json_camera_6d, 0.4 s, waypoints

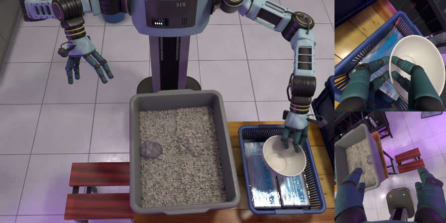R -251 -110 974, 18 87 46, -92 -2 39, 112, tips 19 -66 131, 19 66 131, -19 66 131, -19 -66 131. L 440 122 1049, 1 93 37, -70 27 -66, 0, tips 19 7 130, 19 -7 130, -19 -4 130, -19 9 129. Camera 1921, 0 -50 -87
{"right": {"position": [-0.251, -0.110, 0.974], "rotation": [-0.347, 0.493, -0.798, -0.921, -0.018, 0.389], "gripper": 0.112, "thumb": [0.019, -0.066, 0.131], "index": [0.019, 0.066, 0.131], "middle": [-0.019, 0.066, 0.131], "ring": [-0.019, -0.066, 0.131]}, "left": {"position": [0.440, 0.122, 1.049], "rotation": [0.713, 0.255, -0.653, -0.701, 0.274, -0.659], "gripper": 0.000, "thumb": [0.019, 0.007, 0.130], "index": [0.019, -0.007, 0.130], "middle": [-0.019, -0.004, 0.130], "ring": [-0.019, 0.009, 0.129]}}

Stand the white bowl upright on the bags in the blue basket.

{"right": {"position": [-0.251, -0.110, 0.974], "rotation": [-0.347, 0.493, -0.798, -0.921, -0.018, 0.390], "gripper": 0.111, "thumb": [0.019, -0.066, 0.131], "index": [0.019, 0.066, 0.131], "middle": [-0.019, 0.065, 0.131], "ring": [-0.019, -0.065, 0.131]}, "left": {"position": [0.443, 0.127, 1.052], "rotation": [0.670, 0.278, -0.688, -0.742, 0.256, -0.619], "gripper": 0.000, "thumb": [0.019, -0.019, 0.111], "index": [0.018, 0.027, 0.106], "middle": [-0.019, 0.030, 0.101], "ring": [-0.019, -0.023, 0.105]}}
